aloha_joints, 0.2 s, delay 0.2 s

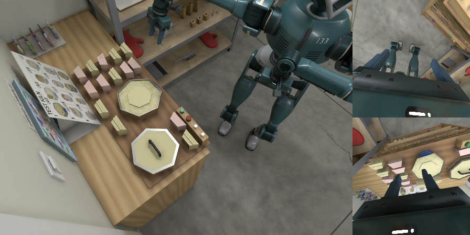R joints 114 101 -88 101 -96 103 21, 331 -579 1090, 23 -10 -97, 39 92 -1, 55. L joints 107 12 -87 103 -73 93 -88, 351 -28 1073, 0 0 -100, 0 -100 0, 110. Torso joints 397. Base. Camera 993 -95 1872, -40 -22 -89, -50 86 2
[1.862, 0.204, -1.515, 1.800, -1.267, 1.615, -1.530, 1.00, 1.995, 1.761, -1.531, 1.761, -1.671, 1.797, 0.364, 0.50, 0.397, 0.000, 0.000, 0.000]

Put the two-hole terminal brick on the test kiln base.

[1.859, 0.204, -1.518, 1.802, -1.270, 1.612, -1.529, 1.00, 1.887, 1.800, -1.663, 1.626, -1.900, 1.541, 0.791, 0.50, 0.399, 0.000, 0.000, 0.000]
